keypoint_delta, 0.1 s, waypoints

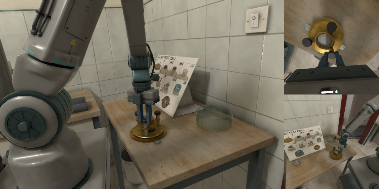R -15 291 615, -1 100 -1, 84 0 -54, 24. Base. Camera 372, -3 30 96, 100 9 0

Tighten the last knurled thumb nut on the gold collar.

R500500500523500491475500508 B501500500
